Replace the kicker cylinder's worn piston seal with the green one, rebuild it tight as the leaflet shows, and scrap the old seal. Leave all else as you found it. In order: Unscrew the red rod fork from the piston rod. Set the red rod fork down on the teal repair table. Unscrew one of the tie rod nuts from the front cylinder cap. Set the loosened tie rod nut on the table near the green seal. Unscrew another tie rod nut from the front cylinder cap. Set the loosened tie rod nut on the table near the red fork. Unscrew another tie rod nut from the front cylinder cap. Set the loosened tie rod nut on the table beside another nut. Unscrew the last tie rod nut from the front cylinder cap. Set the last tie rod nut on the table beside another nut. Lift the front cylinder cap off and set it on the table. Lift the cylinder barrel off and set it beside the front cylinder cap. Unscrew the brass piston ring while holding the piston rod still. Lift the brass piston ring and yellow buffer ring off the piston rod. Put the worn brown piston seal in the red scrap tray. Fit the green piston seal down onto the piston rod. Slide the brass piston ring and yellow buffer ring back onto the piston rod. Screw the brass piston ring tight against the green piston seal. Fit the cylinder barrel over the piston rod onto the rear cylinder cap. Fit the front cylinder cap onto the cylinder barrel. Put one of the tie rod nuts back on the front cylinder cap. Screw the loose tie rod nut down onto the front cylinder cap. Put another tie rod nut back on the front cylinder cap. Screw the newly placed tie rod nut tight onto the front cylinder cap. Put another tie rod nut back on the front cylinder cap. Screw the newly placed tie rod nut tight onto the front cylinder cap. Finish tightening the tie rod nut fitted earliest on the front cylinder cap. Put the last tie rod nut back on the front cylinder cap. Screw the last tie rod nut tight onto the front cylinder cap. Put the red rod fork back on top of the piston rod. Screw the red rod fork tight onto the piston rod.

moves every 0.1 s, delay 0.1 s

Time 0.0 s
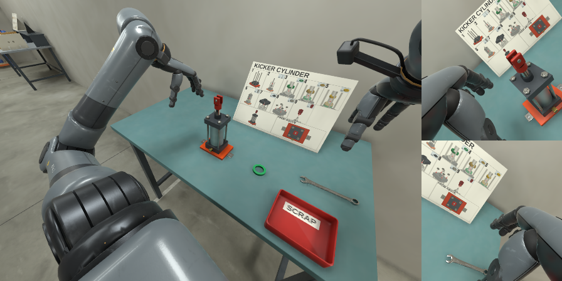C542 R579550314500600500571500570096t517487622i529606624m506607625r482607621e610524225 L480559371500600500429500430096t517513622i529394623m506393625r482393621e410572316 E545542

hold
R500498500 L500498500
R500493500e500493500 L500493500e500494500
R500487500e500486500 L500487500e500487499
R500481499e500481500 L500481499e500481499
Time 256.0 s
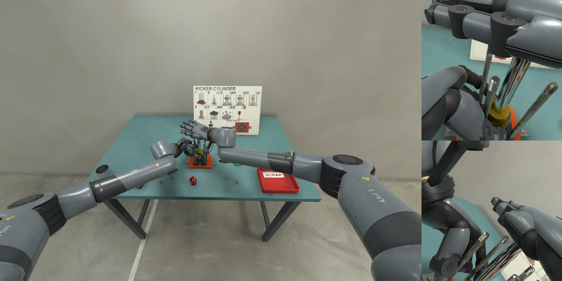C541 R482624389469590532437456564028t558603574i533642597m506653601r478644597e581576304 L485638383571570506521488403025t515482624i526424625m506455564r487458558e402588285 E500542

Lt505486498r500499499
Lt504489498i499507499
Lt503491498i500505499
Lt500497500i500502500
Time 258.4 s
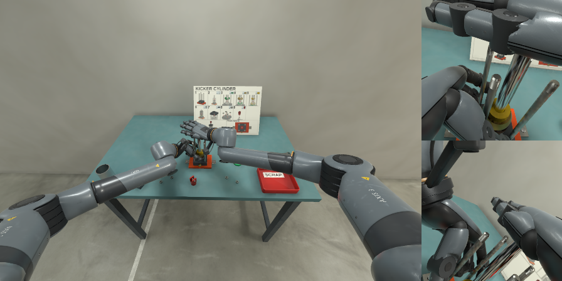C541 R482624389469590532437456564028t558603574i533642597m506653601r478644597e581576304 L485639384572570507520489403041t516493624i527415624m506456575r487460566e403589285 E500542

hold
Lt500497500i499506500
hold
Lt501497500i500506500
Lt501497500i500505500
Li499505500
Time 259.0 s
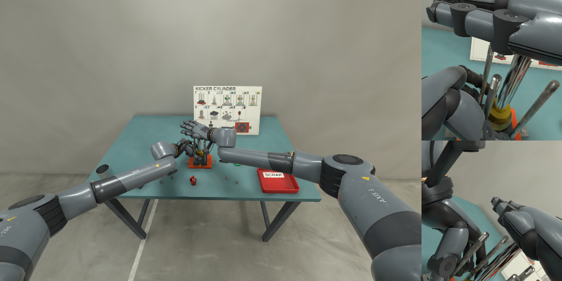C541 R482624389469590532437456564028t558603574i533642597m506653601r478644597e581576304 L485639384572570507520489403035t517490624i526421625m506456575r487460566e403589285 E500542

Lt500497500i500504500
Lt500497500i500499500
Lt500496500
Lt500496500
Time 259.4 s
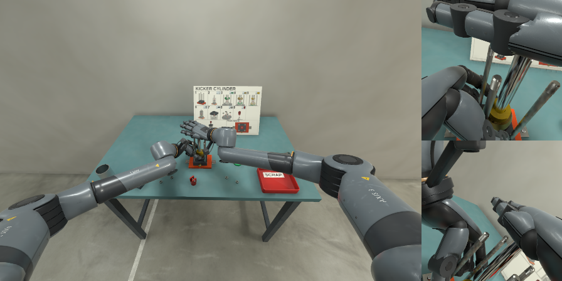C541 R482624389469590532437456564028t558603574i533642597m506653601r478644597e581576304 L485639384572570507520489403030t517486624i526422625m506456575r487460566e403589285 E500542

Lt500496500
Lt500496500
Lt500501500
Lt500497500i500504500m500500499
Lt500492499i499509499m500500497r500500498
Lt501487498i499513498r500500497
Lt501487498m500500497
Lt501486498i499512498m500500497r500500497
Lm500500497r500500497
Lm500500497
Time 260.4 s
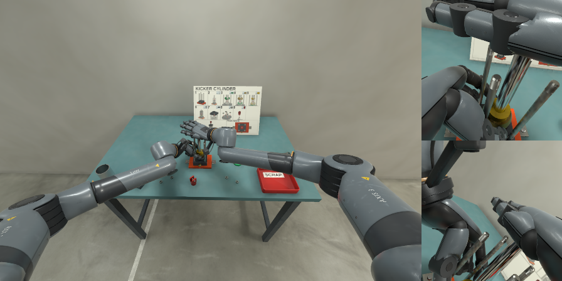C541 R482624389469590532437456564028t558603574i533642597m506653601r478644597e581576304 L485639384572570507520489403025t516482623i526424624m506456570r487460563e403589285 E500542

Lm500500497r500500497
hold
R500516500 Lm500500497r500499497
R499511499
R499506499501501502500
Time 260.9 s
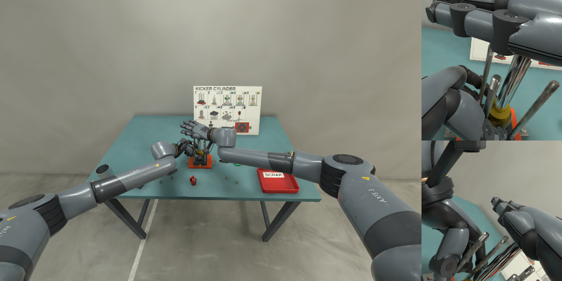C541 R482624388470590532437456564028t558603574i533642597m506653601r478644597e581575304 L485639384572570507520488403025t516482624i526425624m506456566r487459558e403589285 E500542

R500501499 Lt502486498m500499498r500499499
R500497499502500502500
R499492498502500502500
R500486498
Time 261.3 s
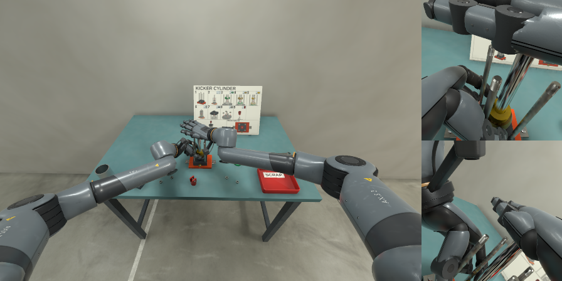C542 R482622387468589532438455564028t558603574i533642597m506653601r478644597e583576302 L485639383572569507520488403026t516483624i526426624m506455564r487458557e403589284 E500542

R502480499
R511481495 L501502500
R526489487
R538497481e537493481
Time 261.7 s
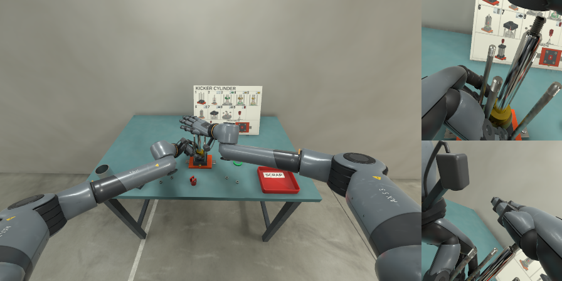C542 R486615385468589533438454564028t558603574i533642597m506653601r478644597e590572300 L485639383572569507520488403026t517483624i526426624m506455563r487458557e403589284 E500542

R546503477e541496474
R545506477e538497472
R539507480e532497473
R530506484e523496479
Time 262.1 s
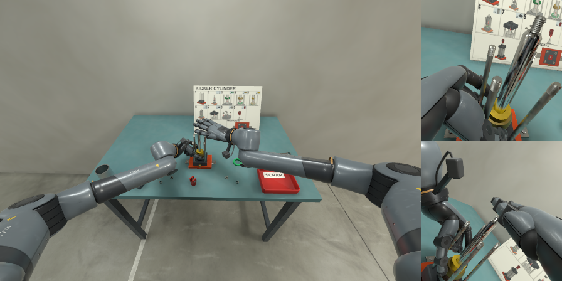C541 R504616375468588534439453564028t558603574i533642597m506653601r478644597e606571289 L485639383572570507520488403026t517483624i526426624m506455563r487458557e403589284 E500542

R521504489e515497485 L500502500
R512503494e509497491
R505502498e503498497
Re500500500
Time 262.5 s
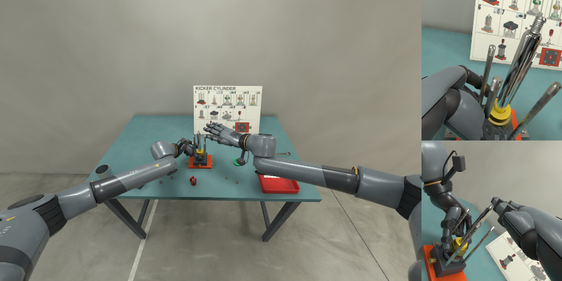C541 R512617371467588533439453564028t558603574i533642597m506653601r478644597e610570284 L485639383572570507520488403026t517483624i526426624m506455563r487458557e403589284 E500542

hold
hold
Rt503498501i500499501m500499501
Rt518482511i499491510m500477517r501492508
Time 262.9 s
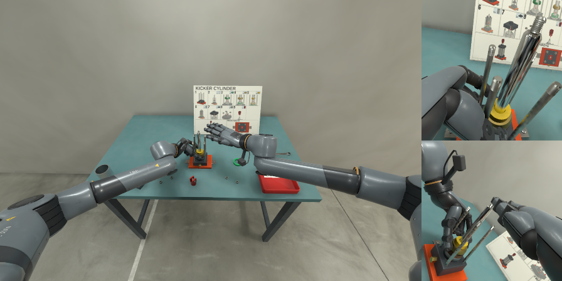C542 R512617371468589533438454564028t558603574i533642597m506653602r478644597e610570284 L485639383572569507520488403026t517483624i526426624m506455563r487458557e403589284 E500542

Rt521453529i497479519m500430522r505455523
Rt501425544i497470522m500401490r508412506
Rt458410540i497471517m500419460r507410467
Rt444427522i498482509m500460456r504443451
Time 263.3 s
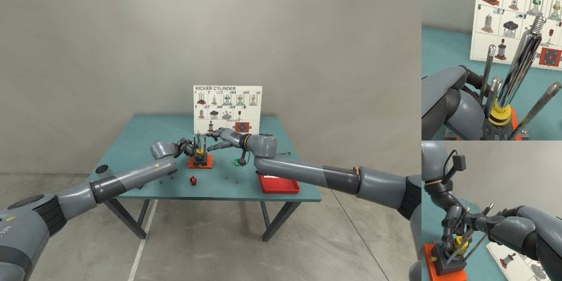C542 R512617371468589533438454564034t566533618i530613620m506553601r486557606e610570284 L485639383572569507520488403026t517483624i526426624m506455563r487458557e403589284 E500542

Rt456456505
Rt480479496
Rt489492497m500500495r500499494
Rr500501495
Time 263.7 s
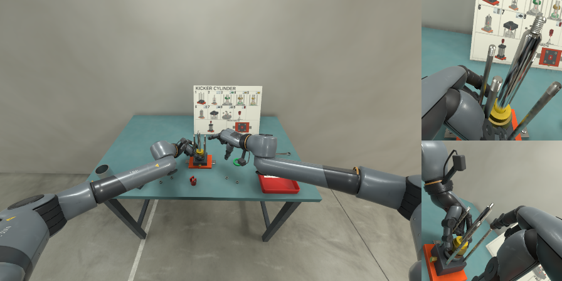C542 R512617371468589533438454564070t522488622i529605624m506544578r487539570e610570284 L485639383572569507520488403026t517483624i526426624m506455563r487458557e403589284 E500542

hold
hold
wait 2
R499492498499501500500t500504501i500496501
R498482495498503499500t500514502i499489501
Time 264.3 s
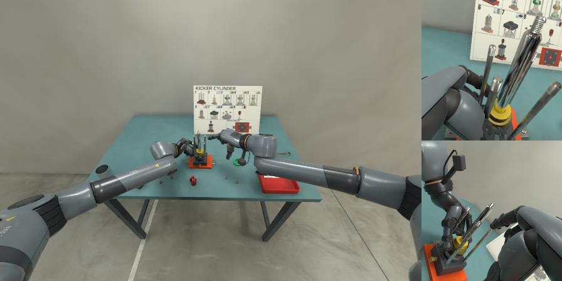C542 R512617371468589533439454564071t517487622i529605624m506544575r487541566e611569284 L485639383572569507520488403026t517483624i526426624m506455563r487458557e403589284 E500542

R495470493496506498500t500519502i499485501e502468507
R490461493493509497500t500516501i499487500e497461512
R482455499489515495500t500513500i499488500e485456522 Le501500501
R475458506485519492500t500513500i499488500e471457532
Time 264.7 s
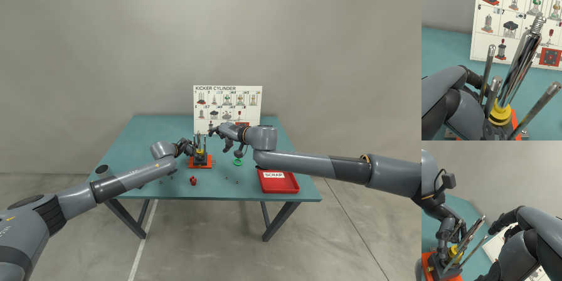C541 R509603368474592529445461574044t517506624i527589625m506544575r487541566e608555290 L485639383572570507520488403026t517483624i526426624m506455563r487458557e403589284 E500542

R470469515483521491500t500509500i499488500
R468482523484521491500i500495500
R470493526486519492500i500495500 L500502501
R474500526488516493500
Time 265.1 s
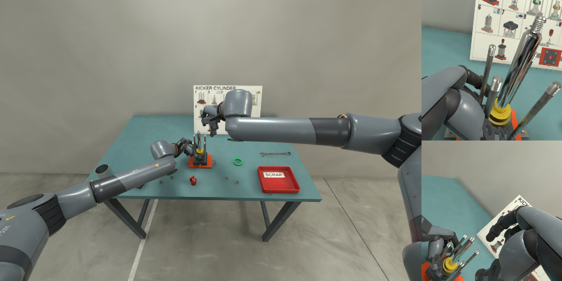C542 R497591375492599512468486594028t517516624i526577625m506544575r487541566e587543305 L485639383572569507520488403026t517483624i526425624m506455563r487458557e403589284 E500542

R481503521491512495500t500502500
R487504515494508496500i500497500
R494503508498505498500t500506499i500493499m500500498r500500498
R498502503t500501500i500499500m500499500r500499500
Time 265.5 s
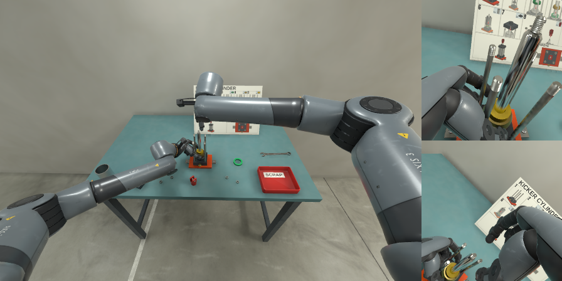C542 R490592382500600500483500599024t517518624i526573625m506544575r487541566e573542310 L485639383572569507520488403026t517483624i526425624m506455563r487458557e403589284 E500542

Rt499500500i500502500m500500501r500500501
Rm500500501
hold
R500500501
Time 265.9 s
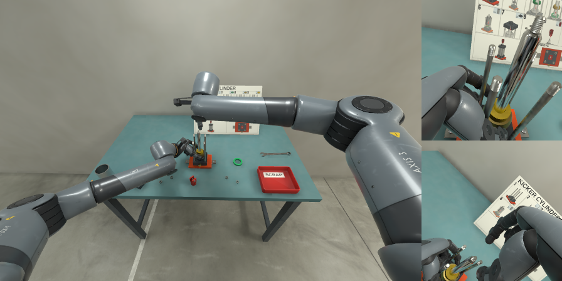C541 R490592382500600500484500599023t517519624i526574625m506544575r487541567e573543310 L485639383572569507520488403026t517483624i526425624m506455563r487458557e403589284 E500542

R500504502t500505500i499496500
R500512502
R499521503t500501500i500498500
R498524503t501504499i500496499m500500499r500500499e498509501
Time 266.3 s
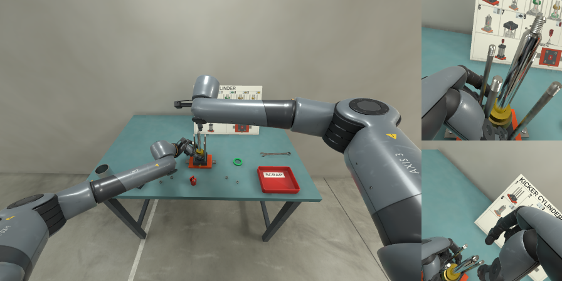C541 R490597383500600500484500599018t517523624i526570625m506544575r487541567e572545311 L485639383572569507520488403026t517483624i526425624m506455563r487458557e403589284 E500542

R499523502t500501500i500499500m500500499r500499500e497506501
R499519501t501504499i500496499r500500499e497507501
R500515501t500508499i499493499m500500497r500500497
R500512501t501512497i499488497
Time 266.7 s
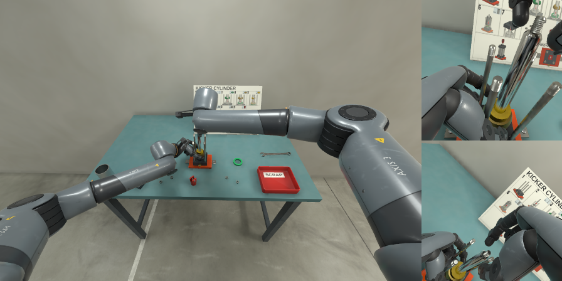C541 R489606384500600500484499599012t517527623i525566624m506544574r487540566e571549311 L485639383572569507520488403026t517483624i526425624m506455563r487458557e403589284 E500542

R501510500t499497501i500503501m500500501r500500501
R500505500m500500503
Rt500491502i501509502
Rt500497501i500503501
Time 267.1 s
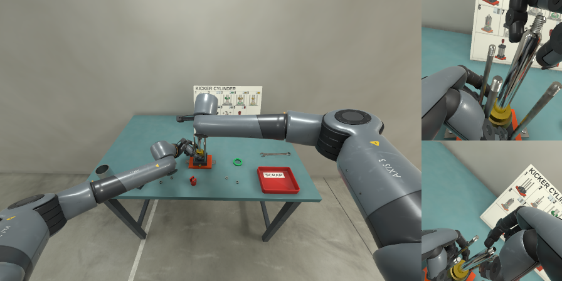C541 R489608384500600500484499599015t517525624i525568625m506544575r487540566e571550311 L485639383572569507520488403026t517483624i526425624m506455563r487458557e403589284 E500542

Rt500499500
Rt500508500i500495500
Ri499494500
Rt500506500i499493500
Rt500505500i499494500
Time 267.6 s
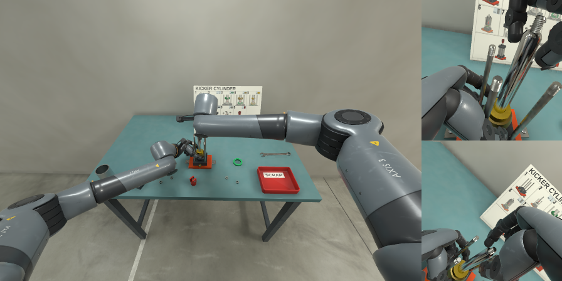C541 R489608384500600501484499599008t517530624i525565625m506544575r487540566e571550311 L485639383572569507520488403026t517483624i526425624m506455563r487458557e403589284 E500542

Rt500505500i499493500
Rt500505500i499493500
Rt500503499i499496499
R500501501499500500500t501509497i499490496m500500498r500500498
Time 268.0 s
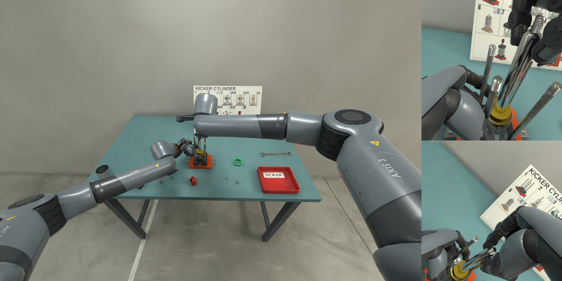C541 R489608384500600501484499599003t517532624i525560626m506544575r487540566e571550311 L485639383572569507520488403026t517483624i526425624m506455563r487458557e403589284 E500542

Rt502515494i499485493m500500497r500500497
Rt502517494i499484493
Rt502518494i498483493m500500497r500500497
Rm500500497r500500497
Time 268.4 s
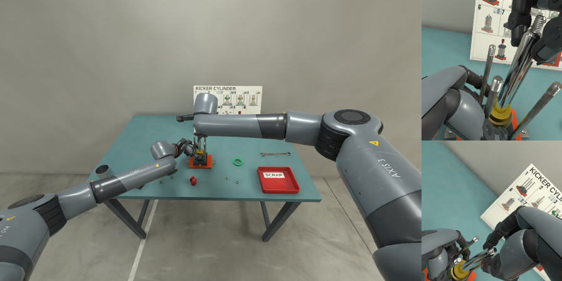C542 R489608384500600500484500599002t516533623i525558625m506544572r487540563e571550311 L485639383572569507520488403026t517483624i526425624m506455563r487458557e403589284 E500542

Rt503517495m500500497
Rm500500497r500500497
hold
R501499501500494500500m500500497r500501497
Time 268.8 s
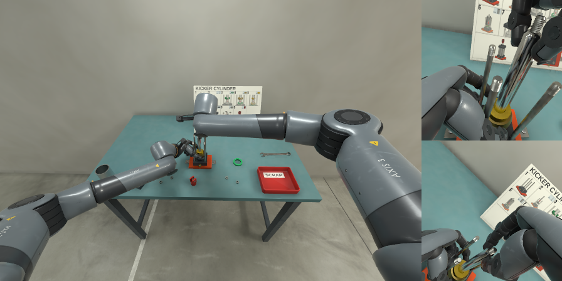C542 R489608384500600500484500599002t516533624i525559625m506544568r487541560e571550311 L485639383572569507520488403026t517483624i526425624m506455563r487458557e403589284 E500542

R500500501500484500500
R500500501500474500500m500500497r500501498 L500501500
R500500501500467501500e512497497
R499500501500464501500t503515495i499485494m500501498r500501499
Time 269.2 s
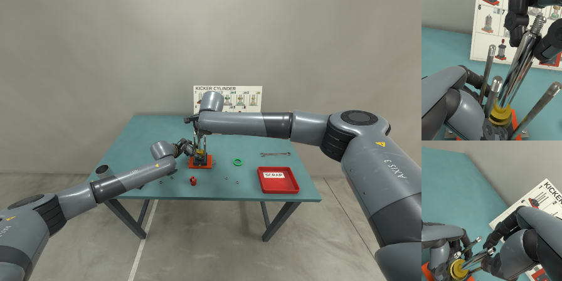C542 R489608384500600500451500587001t516534624i525559625m506544565r487542557e575549310 L485639383572569507521488403026t517483624i526425624m506455563r487458557e402589284 E500542

R499499501500462500500t503516494i499483493
R498499500500461500500t504515495
R498500500500460500500t501508497
R499500501500460500500i499491496
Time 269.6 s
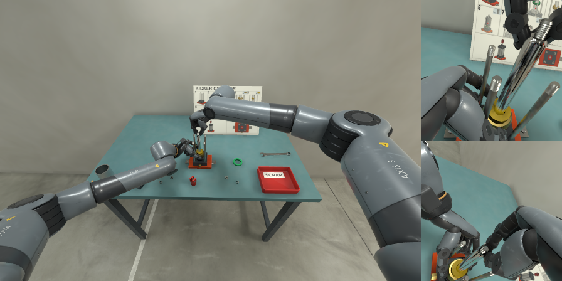C541 R489608385500600500412500547000t517542621i524551623m506545564r486542557e572552311 L485639383572569507520489403026t516484624i526426624m506455563r487458557e402589284 E500542

R498500501500461501500t500495502i500507502m500499511r500498510
R498500500500463501500t501497503
R498500500501468500500
R499500500501479500500t500502501 L499501501
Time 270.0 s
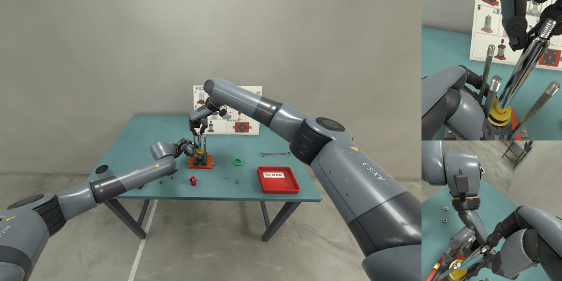C542 R488608384499600500400499495000t516539624i524558625m506544574r487540566e555555312 L485639383572569507520488403026t516483624i526426624m506455563r487458557e403589284 E500542

Rt501502500i500499500
Rt501507497i499493497m500500498r500500498
Rt501507497i499491497m500500497r500500497
R500500500500500500500 L500500500
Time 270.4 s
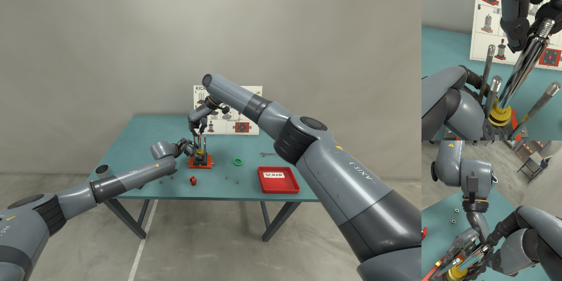C542 R488608384499600500401499488000t516543622i524555623m506544573r487541565e551555312 L485639383572569507520488403026t516483624i526426624m506455563r487458557e402589284 E500542

Rt502504499m500500497r500500497
Rm500500497r500500497
Rm500500497
Rm500500497r500500497
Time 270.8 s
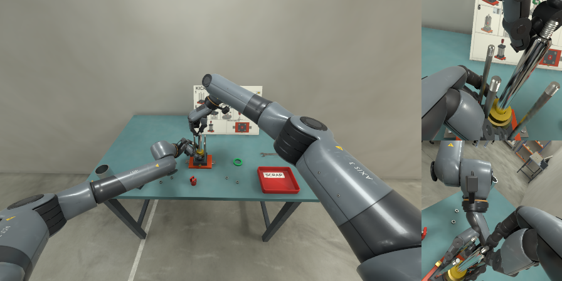C542 R488608384499600500401499488000t516543622i524554623m506544569r487541561e551555312 L485639383572570507520488403026t516483624i526426624m506455563r487458557e403589284 E500542

R501500500500499500500t501502499i500497499m500500497 L500500500
R501501499500497499500t500499501i500504501m500500507r500500506 L500500499
R501501498500501499500t501501500i500499500m500500507r500500506 L500500498
R501500499500511499500t502507498i500493498m500500503r500500503
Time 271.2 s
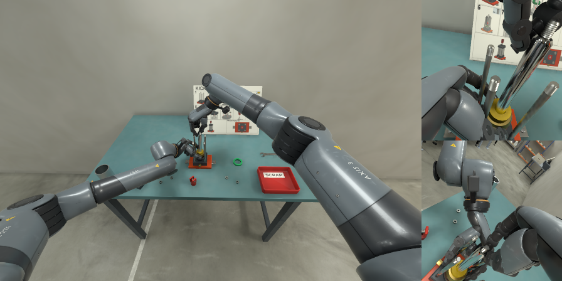C542 R488608384500600500401500487000t516543623i524556624m506544573r487540565e551555312 L485639383572569507520488403026t516483624i526425624m506455563r487458557e403589283 E500542

R503500499500520500500t503512495i499487495m500500497r500500497
R502500499500527500500r500500497 L500499499
R502501499500532500500i499488495m500500497r500500497
R501501498500534500500t501495502i500504501m500500504r500500504e535489494
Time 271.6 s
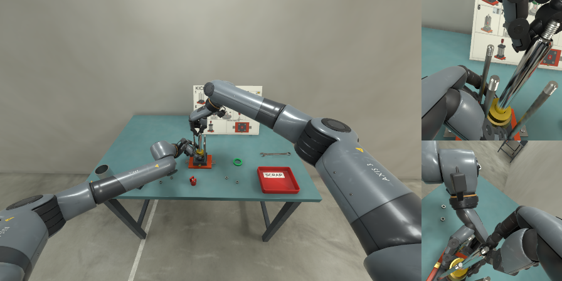C542 R489608384501600500403501524000t516546621i524554624m506544570r487540562e567555311 L485639382571570507520488403026t516482624i526425624m506455563r487458557e402589283 E500542

R501500497500537501500t501497501i500501500
R501500497500539501500t502503499i499495498m500500502r500500502
R500500498500540501500t503511496i499487495m500500497r500500497
R500500498500541501500t503511496i499487495r500500497 L500499499
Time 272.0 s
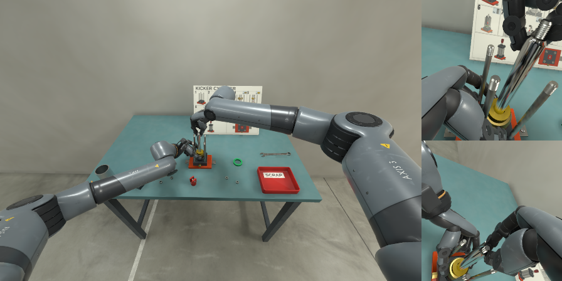C542 R489608384500600500431501572000t516544622i524554623m506544572r487540564e575550310 L485639382571570506520488403026t515482624i526425624m506455563r487458557e402589283 E500542

R499500498500542500500m500500497r500500497
R499500498500542500500t503510496m500500497r500500497
R499500497501541500500m500500497e482500506 L500498500
R500500497501539499500m500500497r500500497
